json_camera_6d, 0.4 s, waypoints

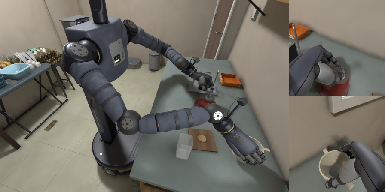R 418 203 544, 62 45 65, 33 60 -73, 86, tips 14 -3 125, 21 100 126, 4 95 126, -12 94 121, -27 94 107. L 372 -27 781, 25 96 -14, -94 21 -26, 7, tips 16 -31 124, 16 -61 125, 6 -45 63, -10 -43 56, -22 -42 51. Base. Camera 1428, -2 -77 -64
{"right": {"position": [0.418, 0.203, 0.544], "rotation": [0.713, -0.667, -0.218, 0.334, 0.595, -0.731], "gripper": 0.086, "thumb": [0.014, -0.003, 0.125], "index": [0.021, 0.100, 0.126], "middle": [0.004, 0.095, 0.126], "ring": [-0.012, 0.094, 0.121], "little": [-0.027, 0.094, 0.107]}, "left": {"position": [0.372, -0.027, 0.781], "rotation": [0.220, -0.196, -0.956, -0.943, 0.208, -0.260], "gripper": 0.007, "thumb": [0.016, -0.031, 0.124], "index": [0.016, -0.061, 0.125], "middle": [0.006, -0.045, 0.063], "ring": [-0.010, -0.043, 0.056], "little": [-0.022, -0.042, 0.051]}, "base": [0.000, 0.000, 0.000]}

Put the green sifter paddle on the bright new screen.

{"right": {"position": [0.417, 0.202, 0.544], "rotation": [0.712, -0.667, -0.218, 0.334, 0.595, -0.731], "gripper": 0.070, "thumb": [0.017, 0.024, 0.127], "index": [0.020, 0.084, 0.129], "middle": [0.004, 0.084, 0.126], "ring": [-0.012, 0.095, 0.121], "little": [-0.028, 0.095, 0.107]}, "left": {"position": [0.344, -0.050, 0.766], "rotation": [0.189, -0.190, -0.963, -0.958, 0.179, -0.223], "gripper": 0.017, "thumb": [0.015, -0.023, 0.124], "index": [0.015, -0.070, 0.125], "middle": [0.007, -0.043, 0.070], "ring": [-0.010, -0.041, 0.063], "little": [-0.022, -0.039, 0.058]}, "base": [0.000, 0.000, 0.000]}
